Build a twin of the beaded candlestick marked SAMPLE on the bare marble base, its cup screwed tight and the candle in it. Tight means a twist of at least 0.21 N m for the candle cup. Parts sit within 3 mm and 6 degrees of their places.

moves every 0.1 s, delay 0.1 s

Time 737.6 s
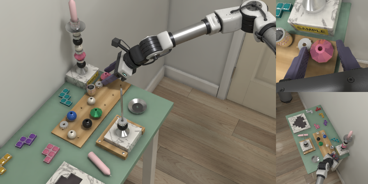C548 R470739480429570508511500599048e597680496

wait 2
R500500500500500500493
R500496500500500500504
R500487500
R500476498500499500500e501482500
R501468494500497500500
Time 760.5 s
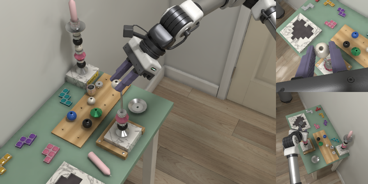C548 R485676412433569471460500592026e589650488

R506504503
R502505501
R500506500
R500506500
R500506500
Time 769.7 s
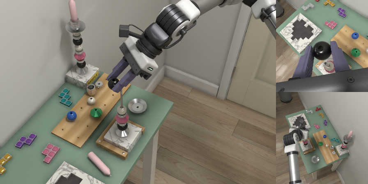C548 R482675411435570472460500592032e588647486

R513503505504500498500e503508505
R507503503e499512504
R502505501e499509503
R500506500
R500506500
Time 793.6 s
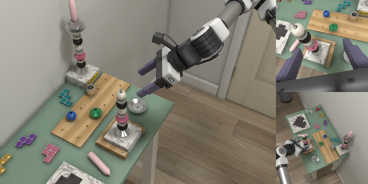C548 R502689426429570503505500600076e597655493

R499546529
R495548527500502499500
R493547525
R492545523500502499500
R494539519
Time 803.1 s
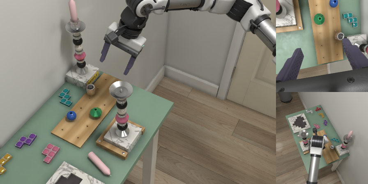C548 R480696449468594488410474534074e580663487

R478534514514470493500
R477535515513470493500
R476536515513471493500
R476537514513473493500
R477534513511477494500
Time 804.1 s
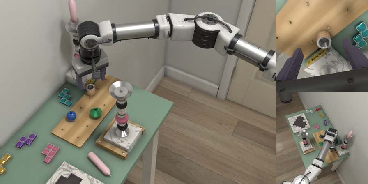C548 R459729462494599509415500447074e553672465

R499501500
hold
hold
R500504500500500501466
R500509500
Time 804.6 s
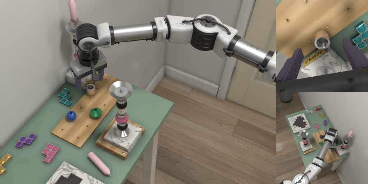C548 R458730462494599510416501446074e552673464

R500513500
R499514500
R499513500
R500511500
R500508500
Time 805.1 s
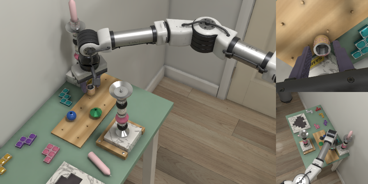C548 R458736462493599510416500445040e552676465

R500504500
R500502500
hold
hold
hold
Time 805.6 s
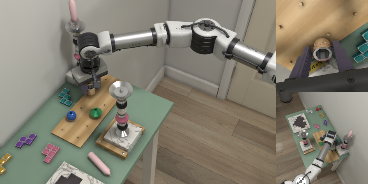C548 R458738462493599510416500445040e552677465

R500499500500500500482
hold
hold
hold
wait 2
R500495500500500500492
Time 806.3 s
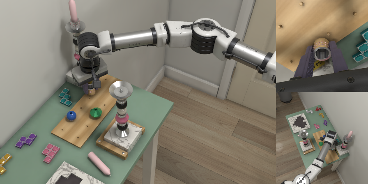C548 R458738462493599510416500445029e552677465

R500486500
R500473498500497500500
R502462495499492500500
R504455490500487500500
R507454484500484500500
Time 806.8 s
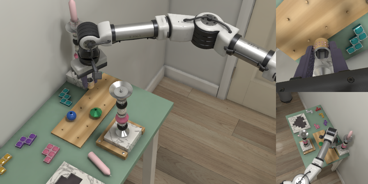C548 R459725461492599509421499439029e553672465

R508455479500482500500
R510458477500481499500
R511461477500481499500
R511464477500481500500
R512466477500481500500
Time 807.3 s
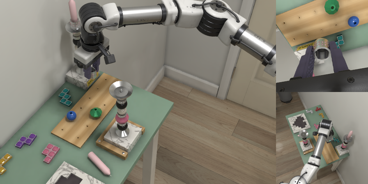C548 R463703450489599507445500417029e556660467

R512467476500480500500
R514469475500480499500e503489499
R515469474500481499500e503490499
R516470473500481500500
R518470470500481500500
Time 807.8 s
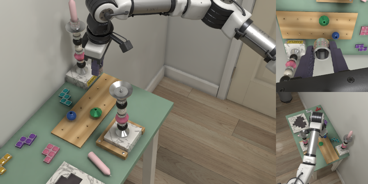C548 R470686437488599503478500403029e558653467

R520473468500482500500
R521478466500483499500
R520485467500485499500
R518492470499488500500
R514497476499492500500
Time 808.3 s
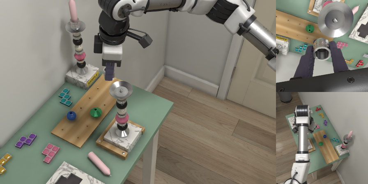C548 R481675420487599499508500400029e560647466

R510500482500495500500
R507502488500497499500
hold
hold
hold
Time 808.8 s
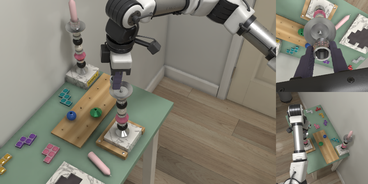C548 R485675413488599498515500401029e559647465

hold
R503500500
R506501501
R507502501
R507502501
R505503501
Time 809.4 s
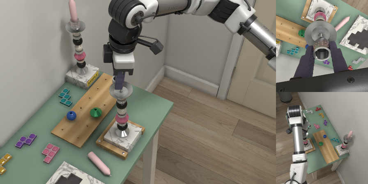C548 R487675413488599498515500401029e560647467

R502503500
R500504500
R500504500
R500505500
R500505500
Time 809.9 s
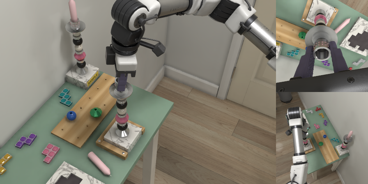C548 R488677413488599498515500401029e561648468

hold
hold
hold
R500502500500500501490
R500504500
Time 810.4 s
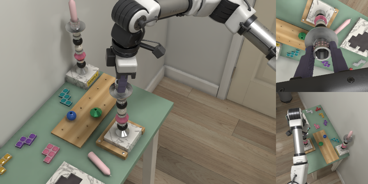C548 R488678413488599498515500401029e561649468

hold
R499503500500502500500
R499503500500514500500
R499503500500529500500
R499503500499544500500
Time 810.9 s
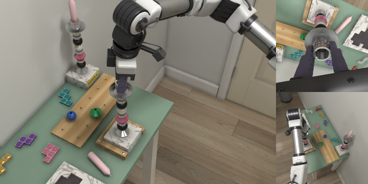C548 R488679413487599500502500400029e561649468

R499503501499553500500
R499503501499558500500
R499503500499560500500
R500503500499560500500
R500503500499559500500
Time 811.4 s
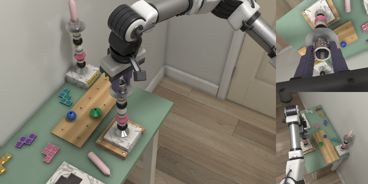C548 R488679414493599510418500443029e561641463

R500503500499559500500
R500503500499560501500
R499504500499560501500
R499503500500560500500
R499503499500560501500e498498495
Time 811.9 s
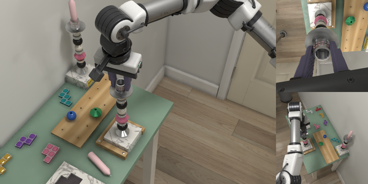C548 R489679414505599511410500544029e559636457

R499503499500559501500e498504500
R499503500500559501500
R499503499500560501500e502500503
R499503499500560501500e503504507
R499503499500560500500e504505509
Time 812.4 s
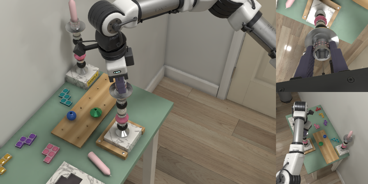C548 R489679413512599501496500600029e559636456

R499503499499560500500e505506511
R498503499500559501500e506508513
R498503500500559500500e507508514
R498503500499560500500e507508515
R498503500499560501500e507509515
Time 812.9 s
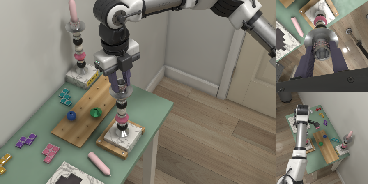C548 R489679413506599490585500552029e561639462

R498503500500558500500e508504511
R498503500499550500500e506504509
R499503500499539500500e504505508
R499503500500523500500
R499503500500509500500
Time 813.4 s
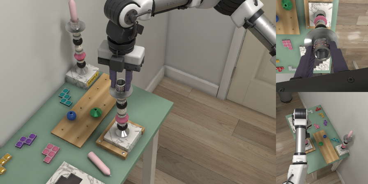C548 R488679413496599488595500469029e564641467

hold
hold
R499500500
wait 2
R500501500
R500500500
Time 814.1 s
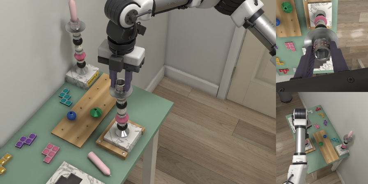C548 R488679413496599489594500466029e565641467

hold
hold
hold
hold
R500500500500500500510
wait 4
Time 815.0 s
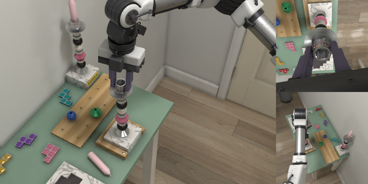C548 R488679413496599489594500466038e565641467

hold
R500500500500493500500
R500500500500479500500
R500500500501463500500
R500500500502450500500
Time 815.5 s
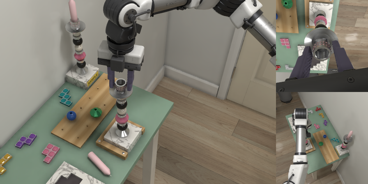C548 R488679413498599488599500485039e564642467

R500500500502443500500
R500500500501441501500
R500500501501441501500
R501500501502440501500
R500500500501440502500e495498493
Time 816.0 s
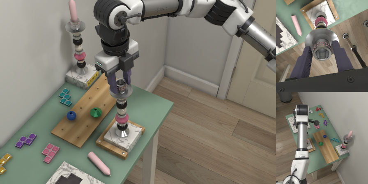C548 R488679413507600494563500577039e558647463

R500500500501441502500
R500500501501441502500
R500500500500440501500e501495498
R500500500500440501500
R500499500500441501500
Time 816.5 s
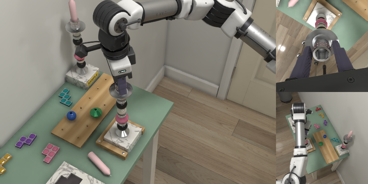C548 R488679413506600503461500592039e556647461

R499501500499441501500
R499501500499440501500e505496504
R500500500499440500500
R501499500499440500500
R499500500499441500500
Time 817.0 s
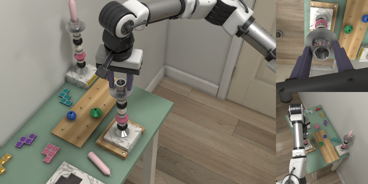C548 R488679413500600504400500509039e557646462

R499501501499441500500e504498504
R500500500499440499500
R501499500499440499500
R500500500500441499500e501499501
R500501500500441499500e502495500
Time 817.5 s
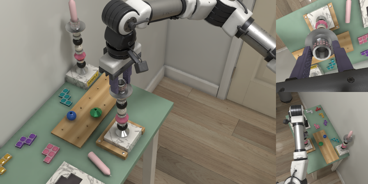C548 R488679413498600501445499416039e558649464

R500499500500446499500
R500500500500454498500
R500501500501469499500
R500500499501486500500
hold
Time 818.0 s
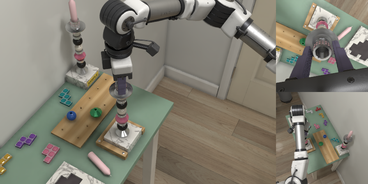C548 R488679413500600500520500402039e557650464

R500500500500500500500
hold
R500500500500500500483
hold
R500500500
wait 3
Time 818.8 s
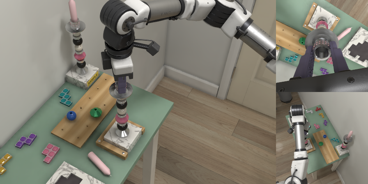C548 R488679413499600500521500402029e557650464

R500500500500508500500
R500500500499522500500
R500500500499537500490
R500500500499550500500
R500500500499557500500
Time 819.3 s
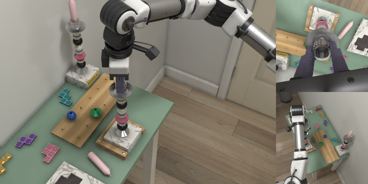C548 R488679413500600500492500400029e558648464

R500500500499559500500
R500500500499560500500
R500500499499560500500
R500500499499560500500
R500501499499560501500
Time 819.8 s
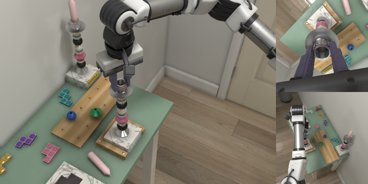C548 R488679414500600500409500458028e560643463

R500501499500560501500
R499501499500560500500e502496499
R499501499500560500500
R499501500500560501500e500503502
R499501500499560501500
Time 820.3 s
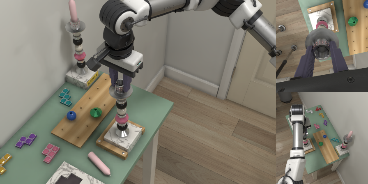C548 R488679413500600500421500561028e562638462

R499501500499560501500e499503502
R499501500500560501500e499502501
R499501500500560500500e500501500
R499501500500560500500e500501500
R499501500500560500500
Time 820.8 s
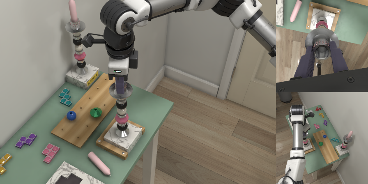C548 R488679413500600500517500598028e562638462

R499501500500560501500e500501501
R499501501500560501500
R499500501499560501500e500502502
R499500501499560501500e499503502
R499500501500555501500
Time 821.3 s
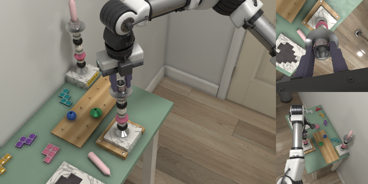C548 R488679413500600500595500530028e562638462

R499500501500546500500
R499500501500531500500
R499500501500515500500
hold
R500500501
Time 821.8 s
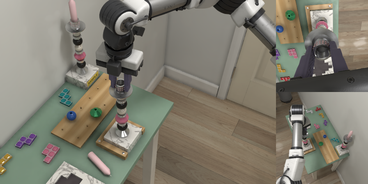C548 R488679413500600500593500463028e563636461

hold
R500500501500500501510
hold
hold
hold
hold
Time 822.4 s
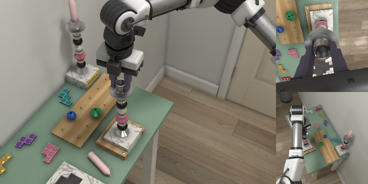C548 R488679413500600500593500462032e563636462

hold
R500500500500492500500
R500500500500478500500
R500501499501462500500
R500501499501450500500
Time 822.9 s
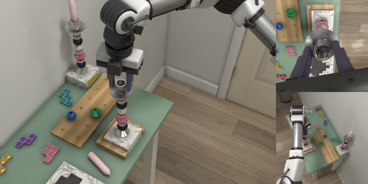C548 R488679413499600500597500475038e563637462

R500500499500443500500
R500500501500440500500
R500500500501440500500e493516502
R500500500501440500500
R500500500500440500500
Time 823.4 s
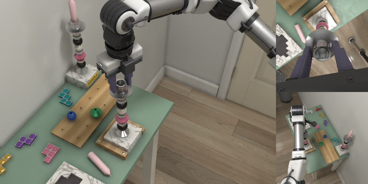C548 R488679413499600500573500569038e560643464

R500500501500440500500
R500500500501440500500
R500500500501440500500e499500499
R500500499500440500500
R500500500500441500500
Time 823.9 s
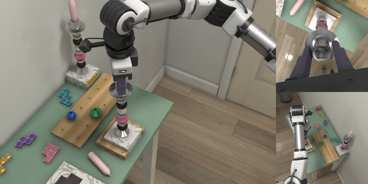C548 R488679413500600500473500596038e558648464

R500501500500440500500e501497500
R500500500500440500500
R501499500501440500500
R500500500500440500500e499502500
R499500500500440500500e502496500
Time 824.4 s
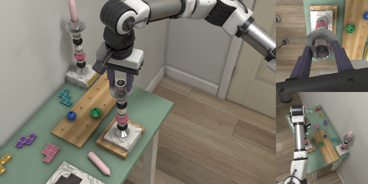C548 R488679413500600500402500521038e557649464

R500500500500440500500
R500500500501440500500e499503500
R500501500501440500500e502496500
R500500500500440500500
R501499500500440500500
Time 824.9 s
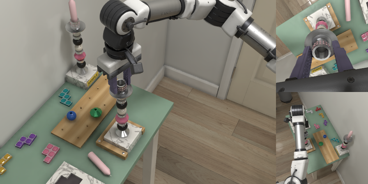C548 R488680413500600500436500423038e558648464

R500500500500446500500e500500500
R499500500501455500500e503492499
R500499500501469500500
R500500500500485500500
hold
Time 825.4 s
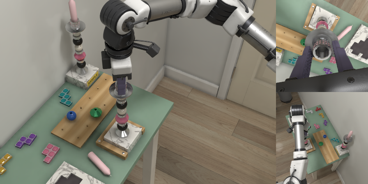C548 R488679413499600500518500402038e558647464

hold
hold
R500500500500500500483
hold
hold
hold
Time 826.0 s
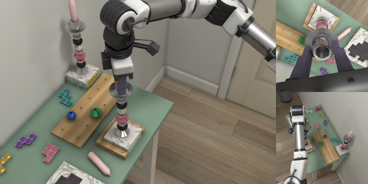C548 R488679413499600500522500402032e558648464

hold
hold
R500500500500508500492
R500500500500522500500
R500500500500538500500
